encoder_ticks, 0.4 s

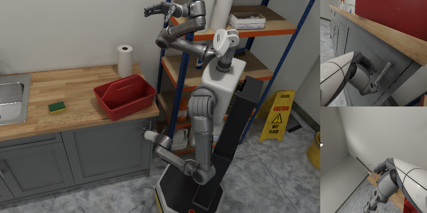R joints 87 16 -11 142 42 -115 134, 427 47 1069, 19 97 -17, 98 -18 6, 104, tips 9 -10 133, 25 112 135, 7 113 135, -11 113 131. L joints -22 13 -22 99 -148 11 -141, 405 39 242, 35 -76 -55, -91 -42 0, 36, tips 14 -25 134, 25 -77 135, 6 -77 135, -11 -78 131. Torso joints 823. Camera -77 1084 1541, 28 -68 -68, -89 -46 9
3037,2233,1917,3660,2529,741,3573,104,9,-10,133,25,112,135,7,113,135,-11,113,131,1794,2192,1796,3175,362,2178,443,36,14,-25,134,25,-77,135,6,-77,135,-11,-78,131,823

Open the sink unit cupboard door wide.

3037,2233,1917,3660,2529,741,3573,104,9,-10,133,25,112,135,7,113,135,-11,113,131,1804,2157,1797,3154,341,2179,437,36,14,-25,134,25,-76,135,6,-77,135,-11,-78,131,823
